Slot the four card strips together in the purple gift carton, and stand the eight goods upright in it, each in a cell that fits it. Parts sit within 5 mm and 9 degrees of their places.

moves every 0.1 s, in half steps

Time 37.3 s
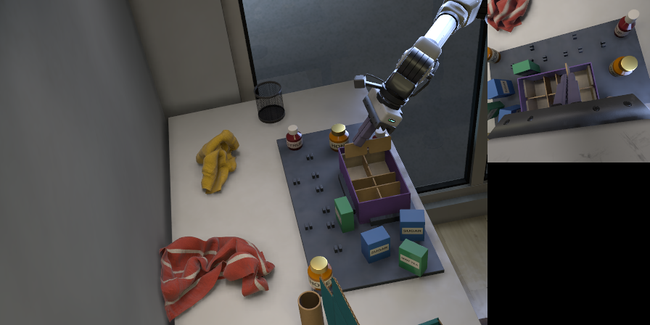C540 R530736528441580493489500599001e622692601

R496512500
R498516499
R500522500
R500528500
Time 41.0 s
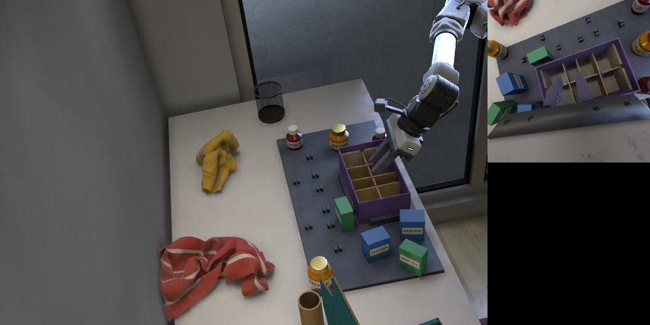C540 R538741508439580501502500600032e609692593

R541494406500512500528
R544498405499512502500
R542500409499514502500e430474408
R539506414499512502500e437480405
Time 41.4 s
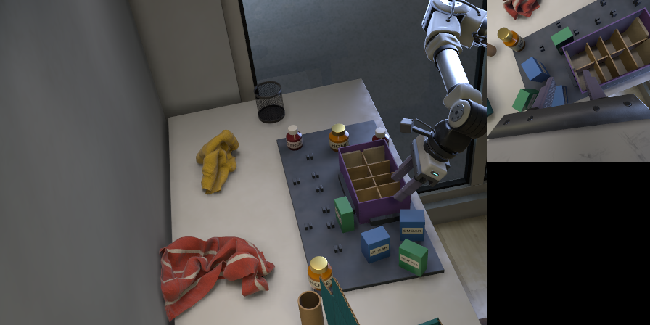C540 R547740487439579506511501599053e592687576

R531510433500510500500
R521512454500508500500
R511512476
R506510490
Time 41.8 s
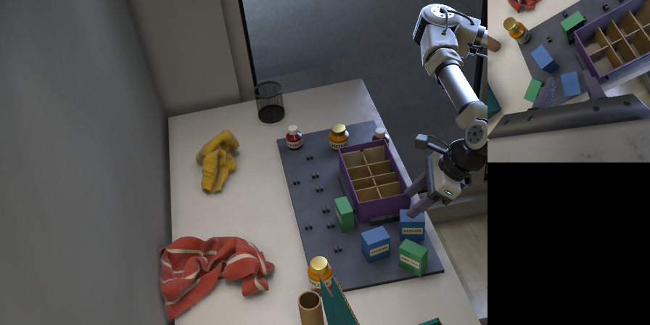C540 R551743478439579509516501599053e584686563

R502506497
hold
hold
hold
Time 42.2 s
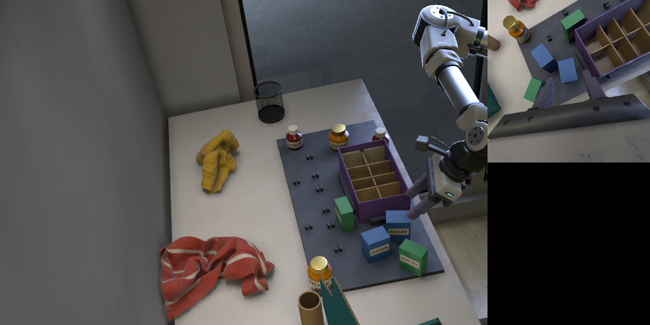C540 R551743478439579509516501599053e584687562

hold
R500506500
R500516500
R501530498
R499538497
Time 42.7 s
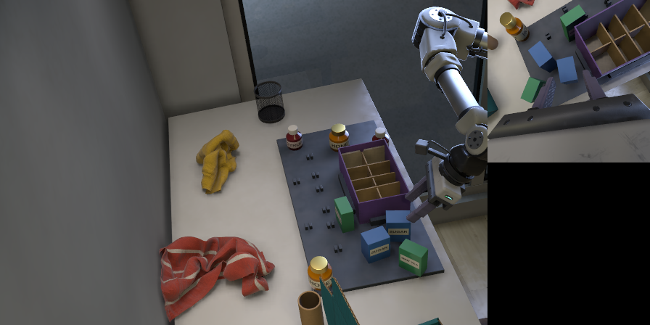C540 R551747478439579509516501599053e583688562

R498536499
R500526500500500500482
R502516501
hold
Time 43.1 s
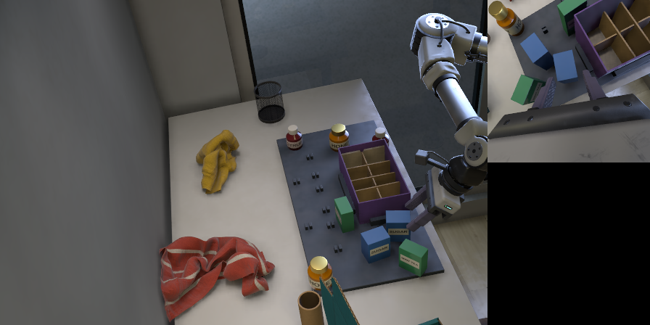C540 R551753478439579509516501599053e582691561

hold
hold
hold
hold
R500486500
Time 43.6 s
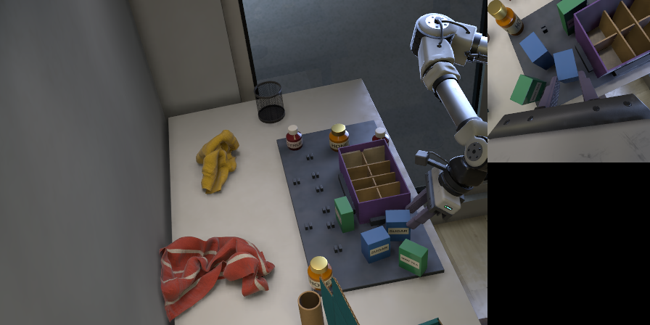C540 R551753478439579509516501599037e582691562

R499468502500498500500
R496440507502494501500
R491418516502492501500
R480412535500490500500
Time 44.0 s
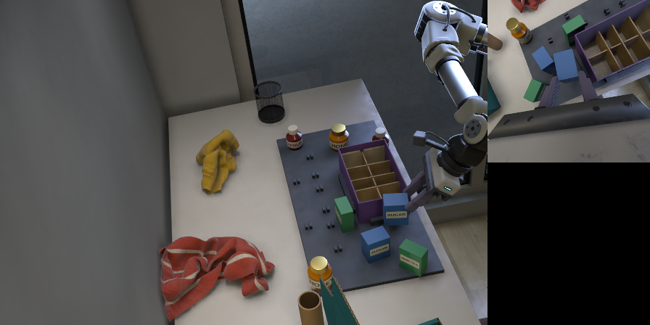C540 R550739480439579507511500599037e585686565

R470420557500488500500
R461438574500486500500
R455458585500486500500
R451476592499488502500
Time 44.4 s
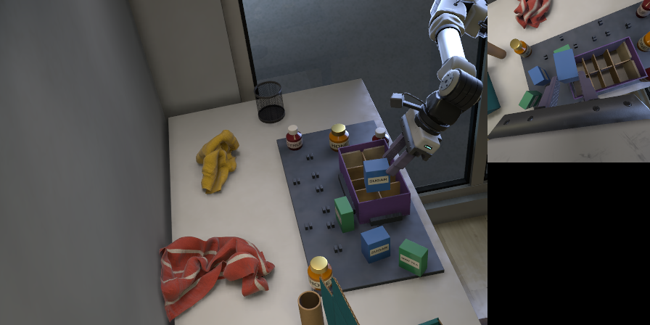C540 R541727497439579500501500600037e599684582

R447486594499488502500
R447498594500488500500
R452510590502488501500
R464520569502490501500
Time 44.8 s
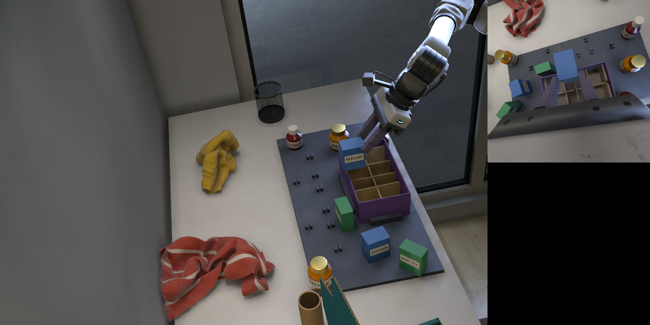C540 R532727515439579495493500600037e613692596

R475526544500494500500
R487522523499496502500
R496514507
R500506500
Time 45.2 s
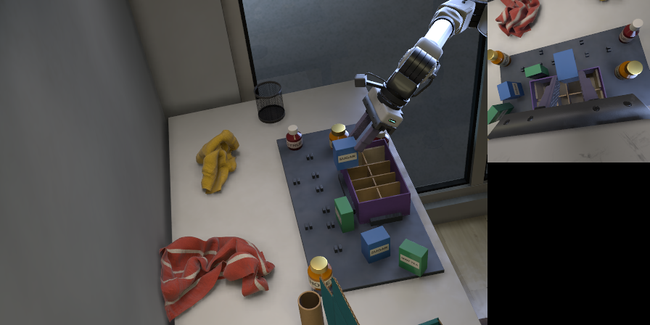C540 R528732522438579493489500599037e617697599

R501502498
hold
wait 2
R502504501
R503508502
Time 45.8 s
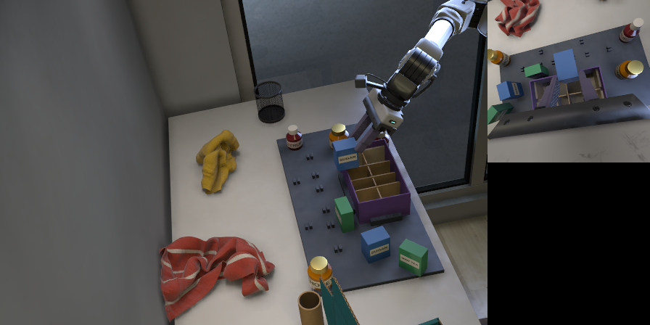C540 R528732522438579493489500599037e616697599

R503512502
R502514501
R500520500
R500526500
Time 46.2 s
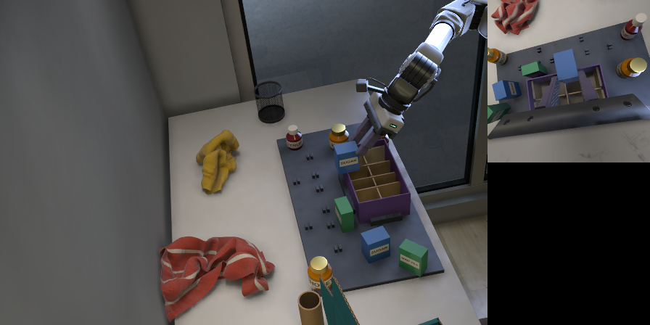C540 R529735522438578493489500599037e617699600

R500534500
R498546499502500497497
R496552500
R496550500
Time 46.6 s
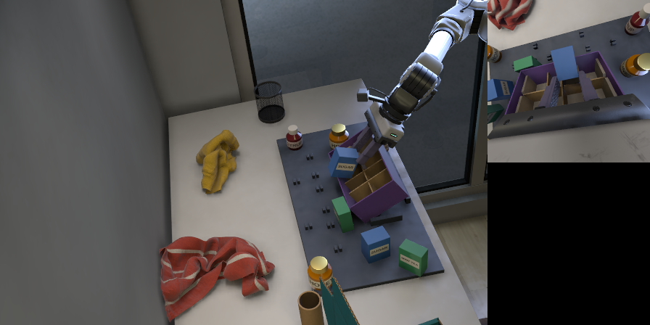C540 R529741522438578493489500599037e617702600

R500542500
R497548501
R496548500
R491546500
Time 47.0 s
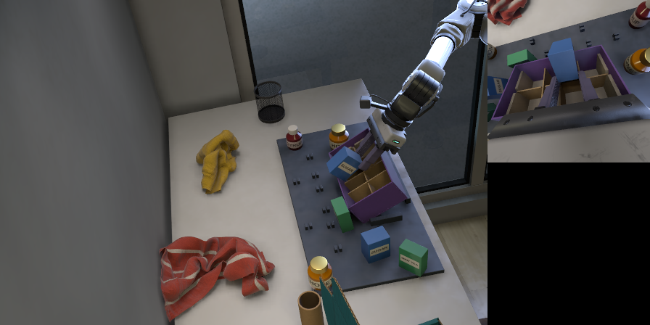C540 R530747522438578493489500599037e617705601

R487542499
hold
hold
R487530499
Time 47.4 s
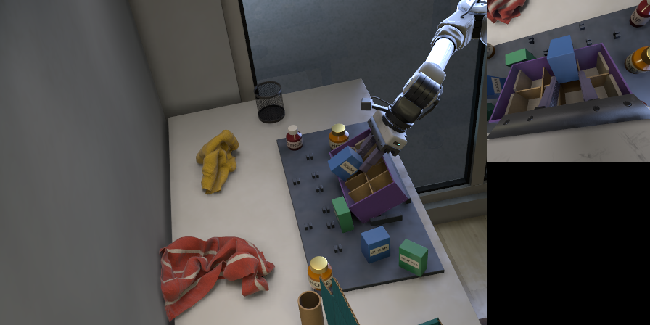C540 R530748522437578493489500599037e617706601

R488524500
R491518500
R494514499
R496510500
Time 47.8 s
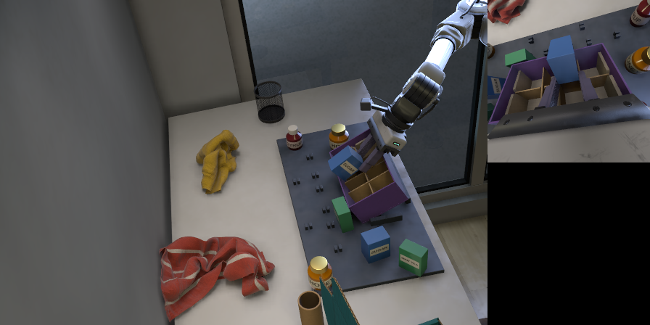C540 R530748522438578493489500599037e617706601

R498504499
R500502500
R502498501
R504496500
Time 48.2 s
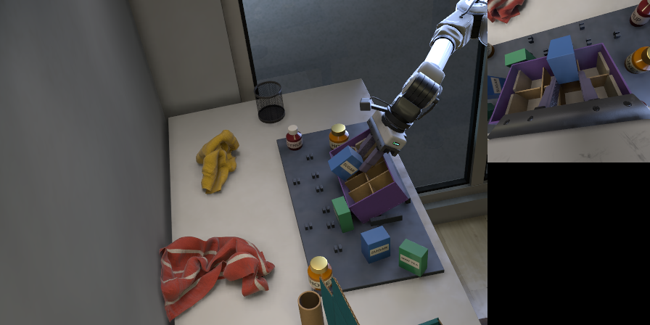C540 R530748522439579493489500599037e617705601

R504492500
R506492501
R505494503
R502496501
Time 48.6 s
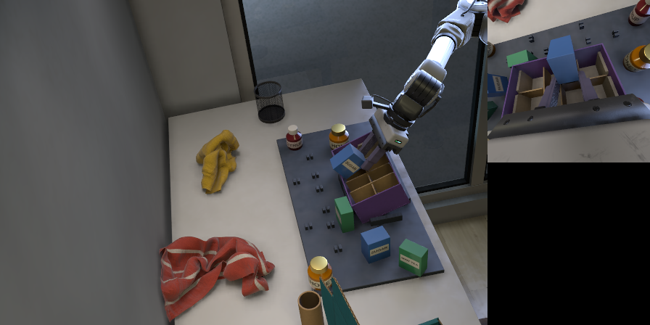C540 R532747522439579494489500599037e618705601

hold
hold
hold
R502498501
R503496502
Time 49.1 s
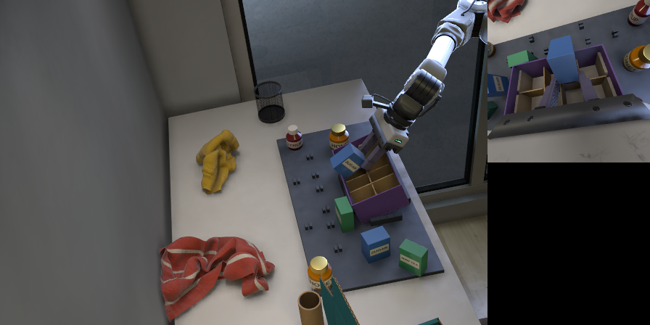C540 R532746522439579494489500599037e618704601

R504494500
R504494500
R504494500
R504494500
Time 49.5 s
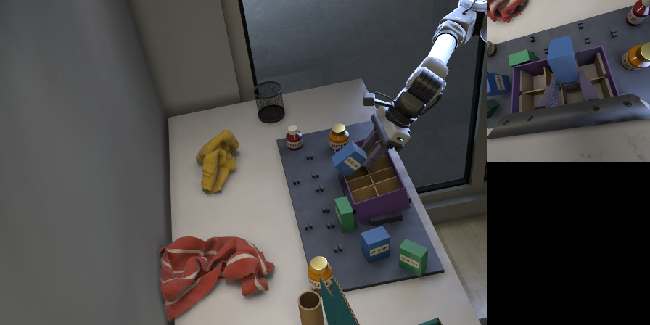C540 R533745522439579494489500599037e619704601

R504494500
R503494499
R503494499
R504494500
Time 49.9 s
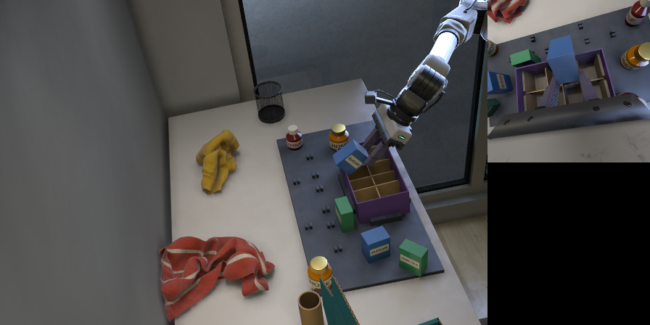C540 R534744522439579494489500599037e619703602

R506494501
R504494500
R502490501
R502486501
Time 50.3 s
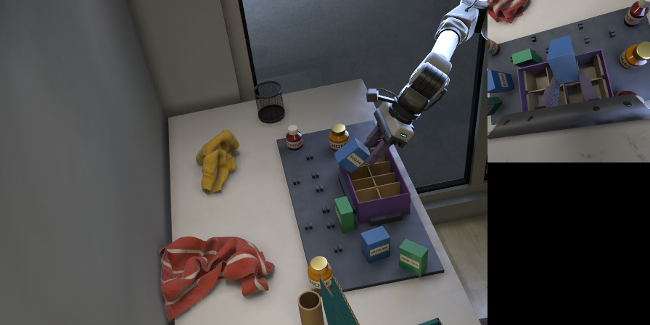C540 R535742522439579494489500599037e620702602

R503486502
R502488501
hold
R500498500
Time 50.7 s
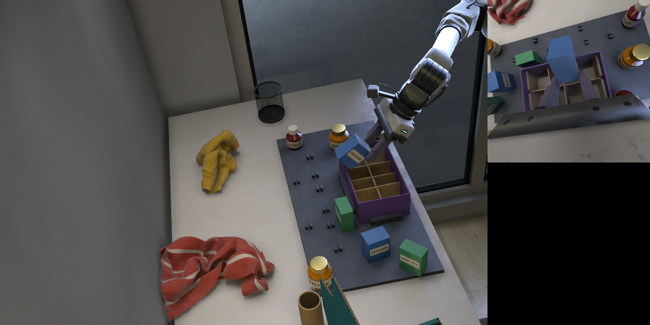C540 R535740522439579494489500599037e620701602

hold
hold
R502496501500500496500
R502494501501500487500
R500490500503500479500
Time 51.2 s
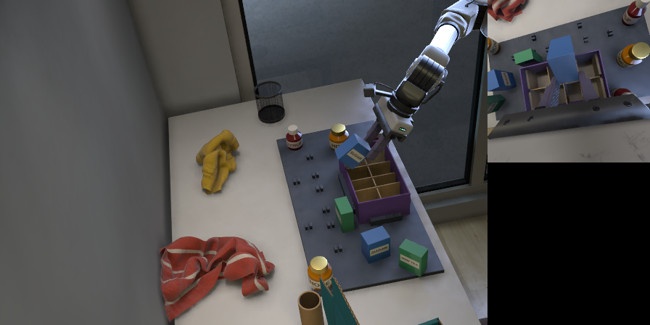C540 R535739523444583494489500599037e619700601

R501486498505500471500
R503484499504500468500
R503486499502500467500
R502486501502500467500
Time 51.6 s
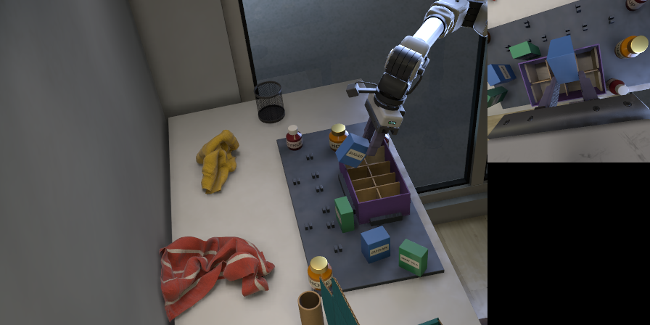C540 R536736523467594496489500599037e612693596

R502488501504500468500
R502490501505500466500
R503490499505500466500
R503492499504500468500
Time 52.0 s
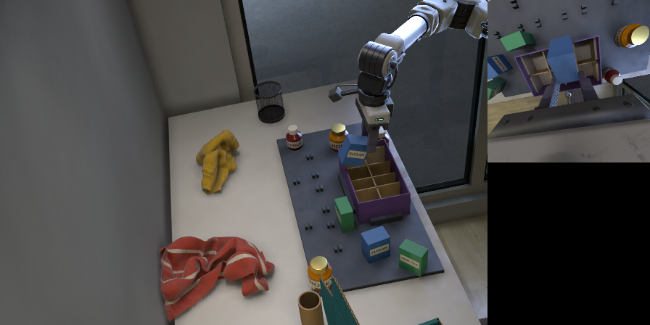C540 R536734522492600499489500599037e604689589

R502494501504500468500
R502494501504500468500
R503496499504500468500e470480460
R503496499503500470500e473468458
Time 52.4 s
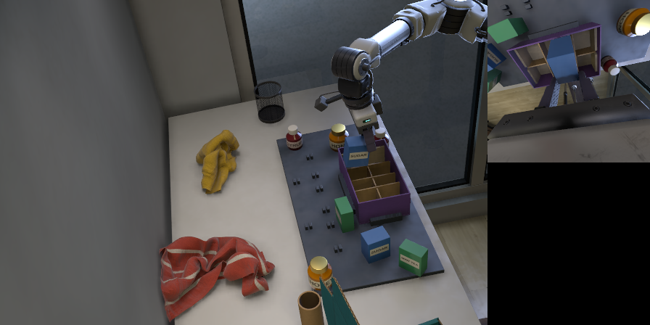C540 R537734522514599501489501599037e596687581

R500494500503500474500
R500496500503502483500
R500500500503500490500
R502500501502500497500
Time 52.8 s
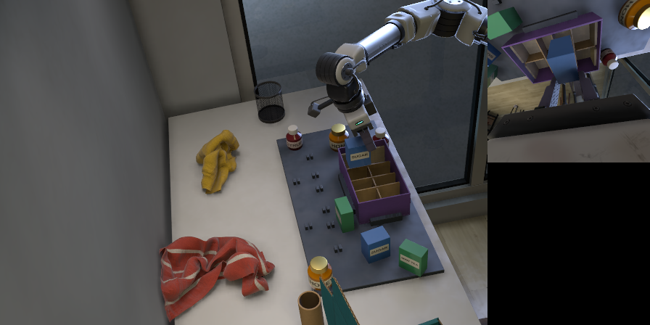C540 R537733522529596503489500599037e592685575

hold
hold
hold
hold
R498508499e499496497
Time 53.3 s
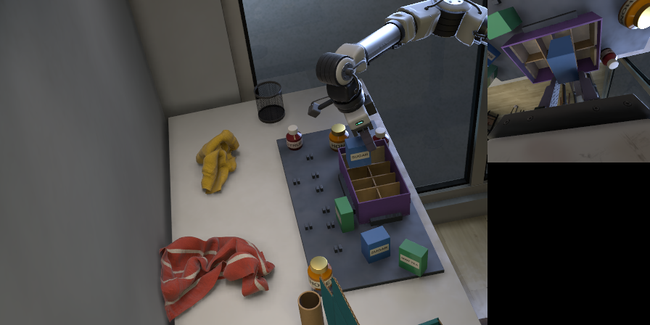C540 R537733522528596503490500599037e592685575

R498518499e501494498
R498526499e500488496
R498528499e501494498
R498530499
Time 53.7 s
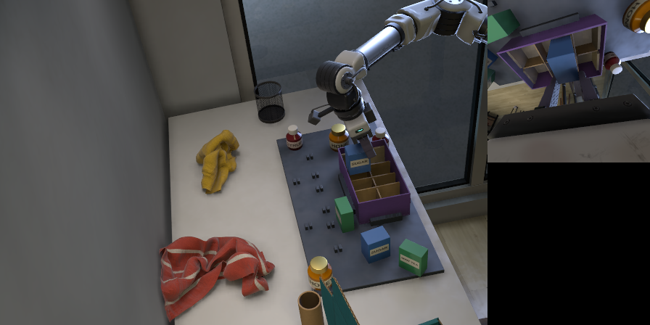C540 R537738522528596503490500599037e593683575

R497534501
R499538502
R500540500
R500540500
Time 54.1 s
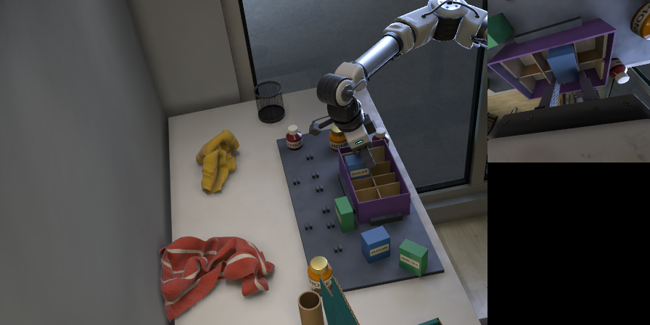C540 R536747522528596503490500599037e592687575

R500538500
R500528500
R500516500
R500506500
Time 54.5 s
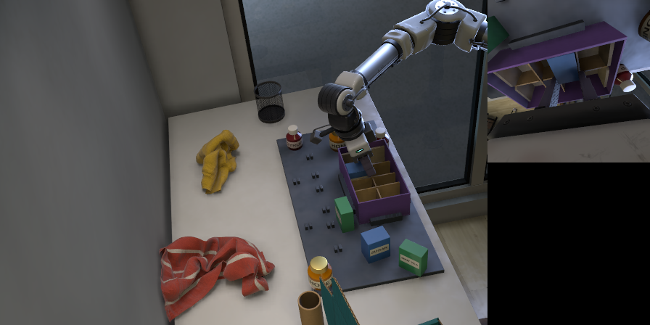C540 R536753522528596503490500599037e591690576

hold
R500500500
hold
R500500500498500499505
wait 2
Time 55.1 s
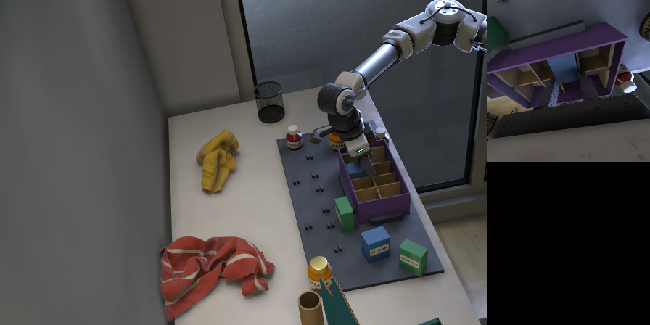C540 R536753522529596502490501599042e591691576

hold
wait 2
R500486500
R501466498
R500440496501500503500
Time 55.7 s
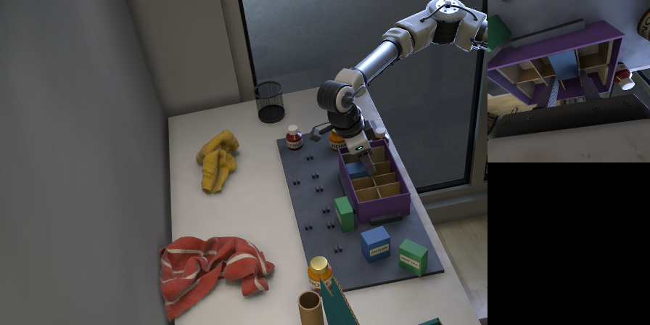C540 R536750522529596502490501599042e592689576

R499422486500498509511
R495440444496494528500
R489470402493490549500
R486488378490488559500
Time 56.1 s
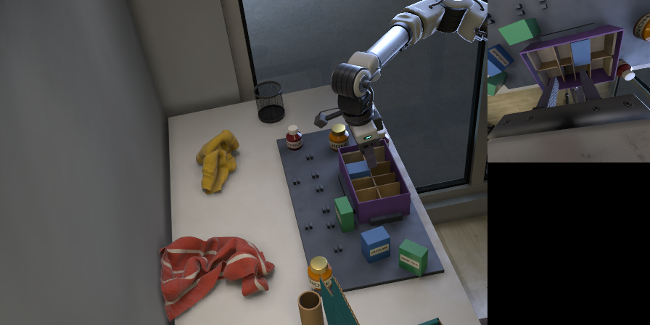C540 R535738510508600501486500599044e594681575

R485494375489488560500e494488485
R485498375487490559500e481518485
R485502375486490558500e474522476
R485508384485490556500
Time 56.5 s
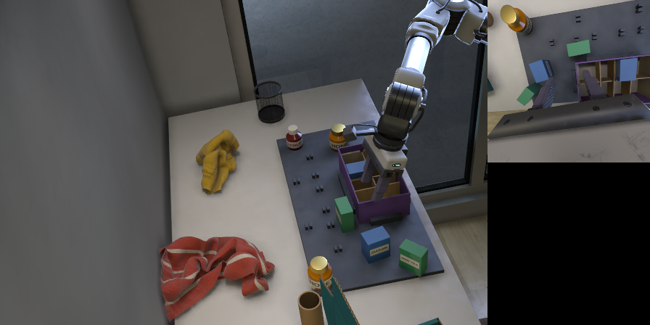C540 R531737484465593492478500597053e590681570

R489516397486490549500
R493524427488492537500
R495528456491494525500
R497524480494496515500
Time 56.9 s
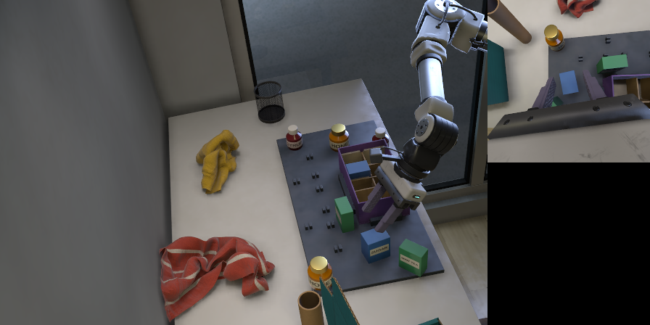C540 R529741467441579483472500596053e586684565

R499514493498498508500
R499506497
hold
hold
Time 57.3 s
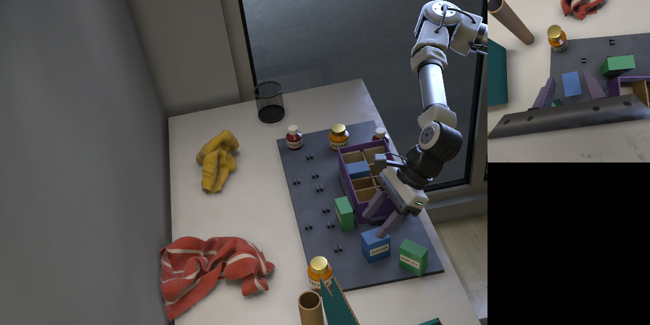C540 R529743466438576481471500596053e585685564

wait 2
R502508501
R502518501
R500530500
R498538499
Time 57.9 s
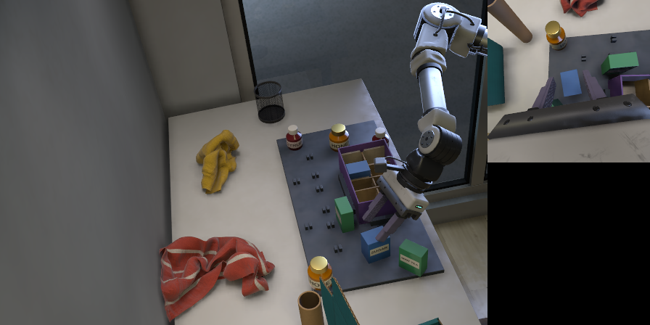C540 R529747466438576481471500596053e584687564

R500536500
R500526500499500502482
R499516502
hold
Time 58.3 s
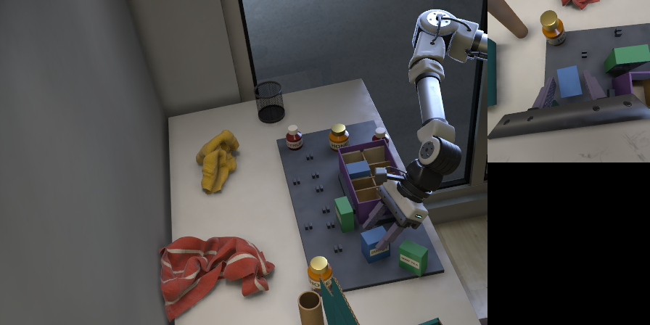C540 R529753466438576481471500596053e583691564

hold
hold
hold
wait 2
R500488500
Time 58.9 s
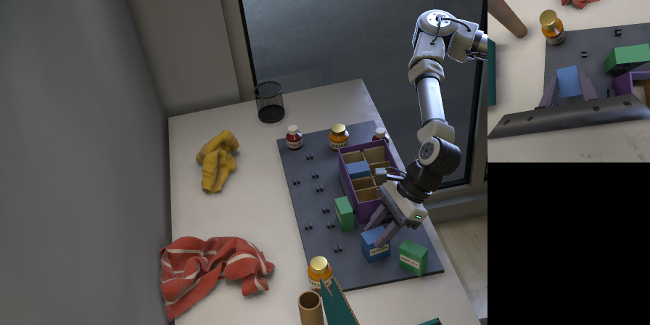C540 R529753466438576481471500596037e583691564

R502472501
R502446508500502500500
R505428519500506500500
R510424540500508500500
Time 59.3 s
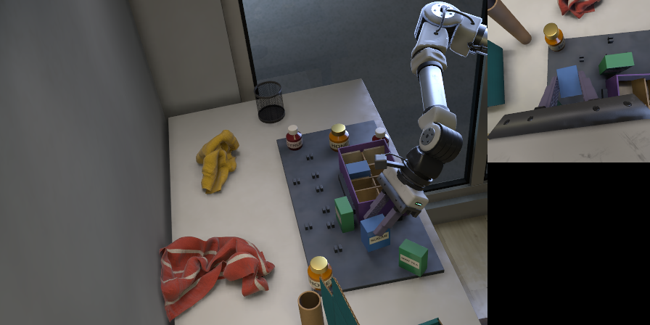C540 R529745467437576482472500596037e586685566

R513430562500508500500
R518446579500508500500e550490567
R519462589500508500500e551514572
R518476595500508500500e559516575
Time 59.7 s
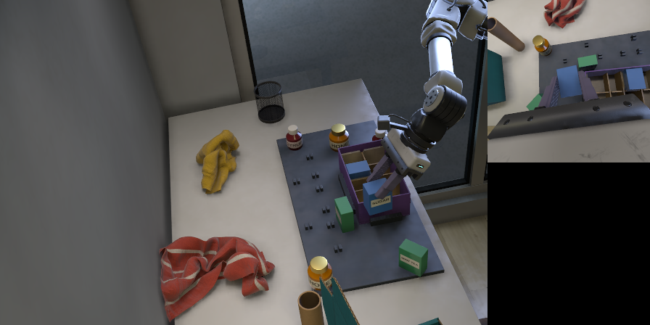C540 R533730484437576486479500598037e597683579

R520484599502508501500
R522492600500508500500
R520498599500508500500
R518504595500508500500
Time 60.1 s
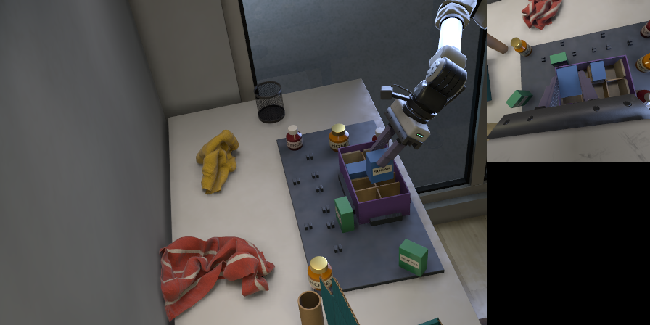C540 R538728506436576490485500599037e613685594

R519506589500508500500
R515510571
R509512549502504501500
R504512525
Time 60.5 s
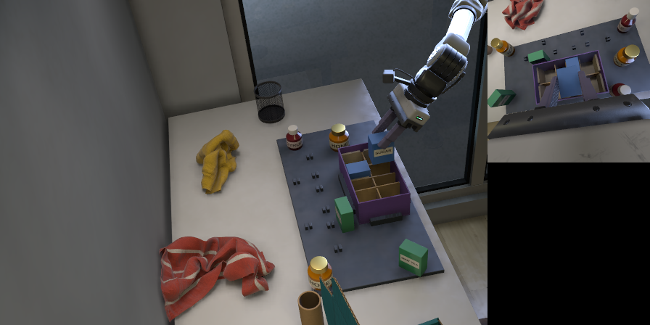C540 R542730522435576493489500599037e627689603

R501510510
hold
hold
hold
hold
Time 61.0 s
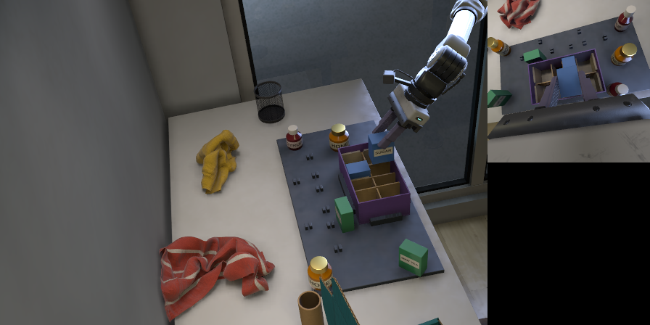C540 R542732523435576494489499599037e628690603

hold
R500508500
R500518500
R500526500
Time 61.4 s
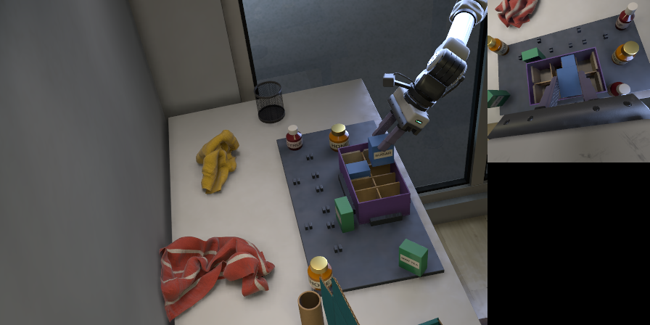C540 R542734523435576494490499599037e628691604

R502528501
R503530499
R503534499
R501538498
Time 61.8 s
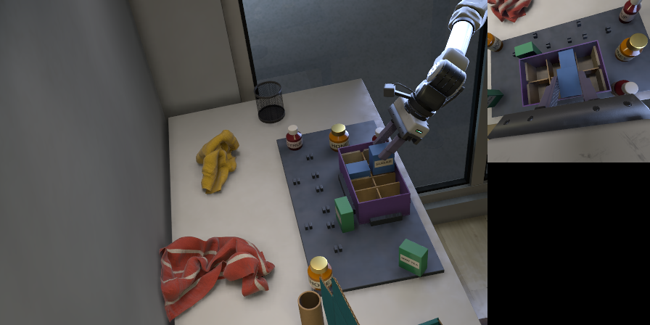C540 R542742523435576494490499599037e627695604

R500540500
R500538500e496516500
R502536501e499512502
R502528501e499516502
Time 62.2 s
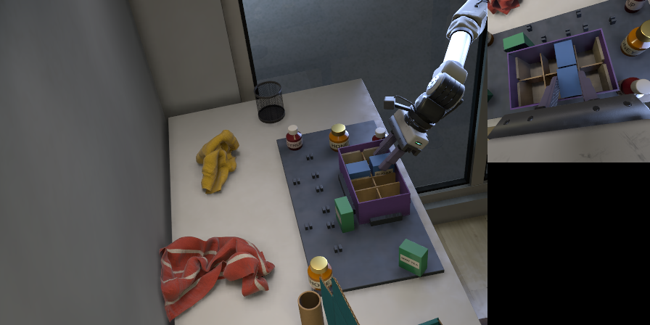C540 R542750523435576494490499599037e626699604

R500518500e499510502
Re497506498
hold
hold
R502500501
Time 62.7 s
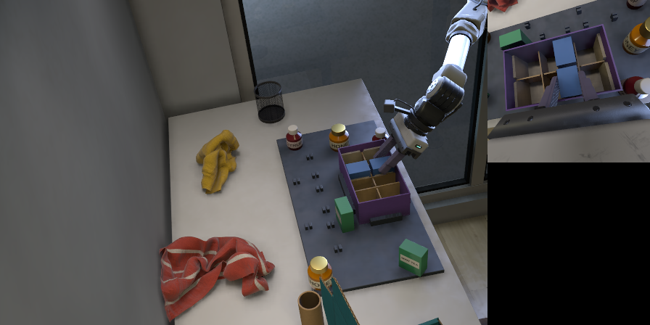C540 R542752523435576494490499599037e626701604

R500500500498500499505
R500500500
R500500500500500500500
hold
